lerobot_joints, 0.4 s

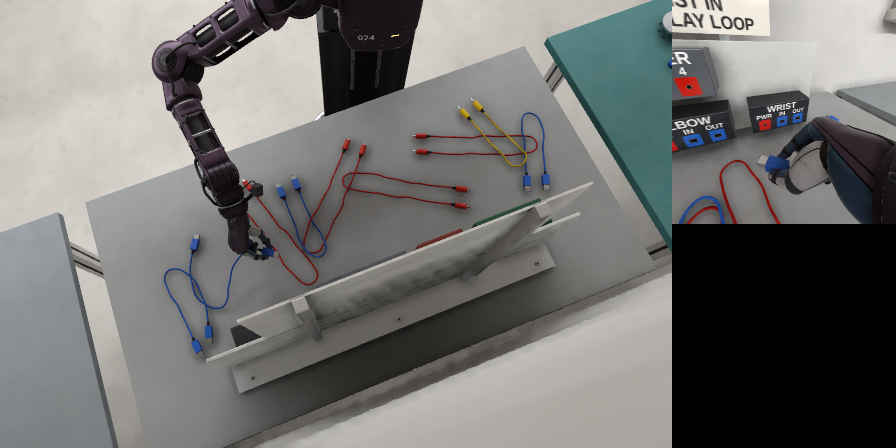R joints 24 67 -40 99 55 -30 68, 529 -290 934, 25 58 -78, 92 -40 0, 4, tips 13 27 104, 13 50 106, 6 38 52, -9 36 47, -18 35 43. Torso joints 723. Base. Camera 832 -134 2058, -30 1 -95, 8 100 -2
{"j1.pos": 24.3, "j2.pos": 67.1, "j3.pos": -39.8, "j4.pos": 99.4, "j5.pos": 55.4, "j6.pos": -29.7, "j7.pos": 67.7, "grip.pos": 6, "thumb_x.pos": 13.2, "thumb_y.pos": 27.0, "thumb_z.pos": 104.2, "index_x.pos": 13.0, "index_y.pos": 50.4, "index_z.pos": 105.5, "middle_x.pos": 5.6, "middle_y.pos": 37.7, "middle_z.pos": 52.4, "ring_x.pos": -8.5, "ring_y.pos": 35.9, "ring_z.pos": 47.2, "little_x.pos": -18.2, "little_y.pos": 34.7, "little_z.pos": 42.9, "t1.pos": 723.1, "forward.pos": 0.0, "left.pos": 0.0, "turn_left.pos": 0.0}

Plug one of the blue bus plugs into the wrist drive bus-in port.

{"j1.pos": 24.2, "j2.pos": 67.3, "j3.pos": -39.7, "j4.pos": 99.4, "j5.pos": 55.5, "j6.pos": -29.6, "j7.pos": 67.7, "grip.pos": 0, "thumb_x.pos": 15.2, "thumb_y.pos": 39.0, "thumb_z.pos": 101.1, "index_x.pos": 15.1, "index_y.pos": 37.7, "index_z.pos": 101.1, "middle_x.pos": 5.5, "middle_y.pos": 37.5, "middle_z.pos": 52.4, "ring_x.pos": -9.1, "ring_y.pos": 35.5, "ring_z.pos": 46.8, "little_x.pos": -17.8, "little_y.pos": 34.7, "little_z.pos": 42.8, "t1.pos": 723.1, "forward.pos": 10.7, "left.pos": 38.3, "turn_left.pos": -2.7}
